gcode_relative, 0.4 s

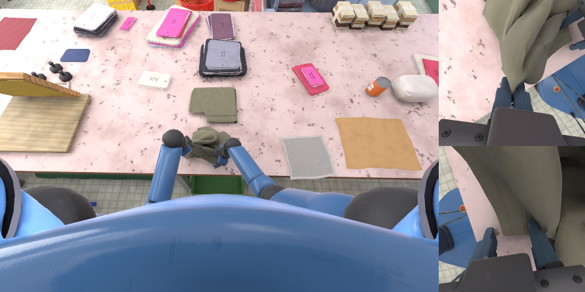R 421 16 32, 0 34 -94, 99 -13 -5, 48. L 428 161 193, 26 0 -97, -74 -64 -20, 8. Base. Head 0 66. Camera 90 0 983, 41 0 -91, 0 -100 0

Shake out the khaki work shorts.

T1 G91 G1 X1.3 Y6.3 Z-12.4
T2 G91 G1 X0.0 Y0.0 Z0.0 A0.0 B0.0 C0.0 S4.0
